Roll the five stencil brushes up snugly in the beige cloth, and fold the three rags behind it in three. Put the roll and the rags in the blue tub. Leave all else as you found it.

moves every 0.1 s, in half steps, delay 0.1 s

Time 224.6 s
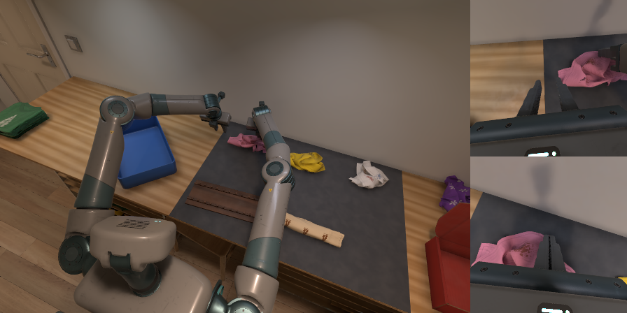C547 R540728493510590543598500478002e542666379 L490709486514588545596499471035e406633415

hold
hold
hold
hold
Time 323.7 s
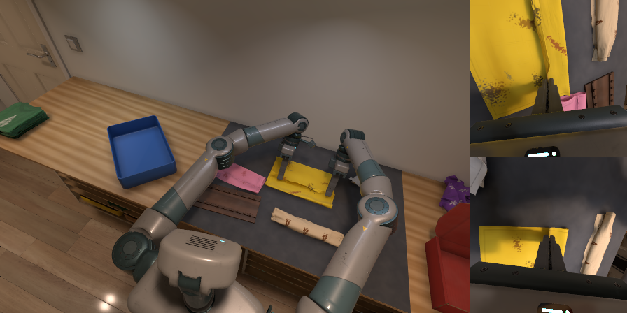C547 R608725403485593466463463415003e608659340 L558725424485593466464463415002e491671410

hold
hold
hold
R498498498500500500506 L496498498500500500510
L496498500500500500507
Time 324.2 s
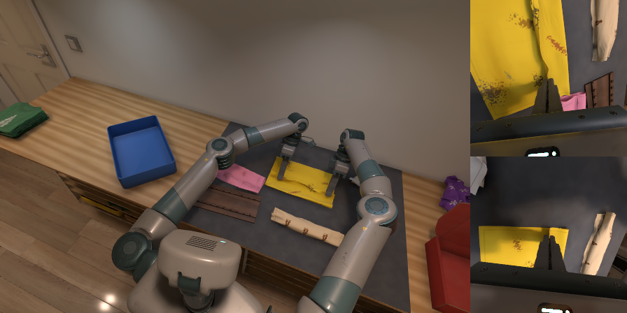C547 R608725403485593466463463415004e608659340 L558725424485593466464463415002e492671409

R498496498
hold
L498498498
hold
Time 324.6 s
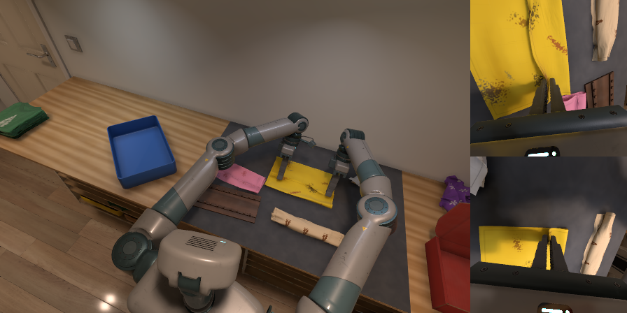C547 R608725403485593466463463415007e608659341 L558725424485593466464463415007e492671409

hold
hold
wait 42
R498498500500500500507 L496498498500500498506
L496498500
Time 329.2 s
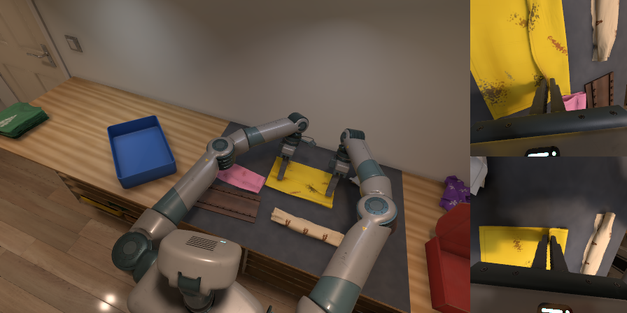C547 R608725403485593466463463415007e607659341 L559725424485593466464463415007e492671409

R500496504 L498496504
R501492510502500498500 L501492510502500498500
R504490517504500498500 L506488515504500498500
R508486521506498497500 L508486521506500499500
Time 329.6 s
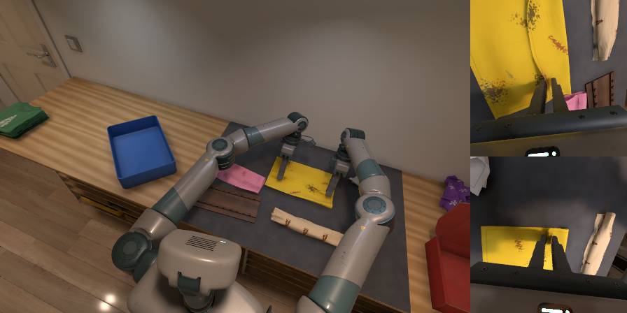C547 R609725404485593466463463415014e606659342 L559725425486593466463463415013e492671409

R509480525509500495507 L509480525508500497507
R513472532515500494500 L513472532515500494500
R516466538519500492510 L514466538519500492505
R518462542521500490500 L516462540523500490500
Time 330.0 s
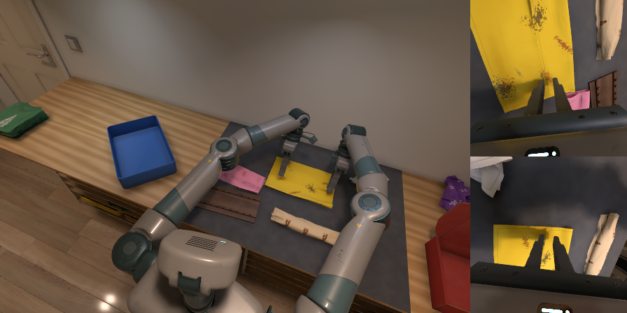C547 R610722408487595470463468413021e604658344 L561722429487594470463467413020e496668406

R517470544521500490500 L515470544523500490500
R517486548521500490500 L513486550521500490500
R516502552519500490504 L510504555519500492504
R518514554517500492500 L510514559517500492500
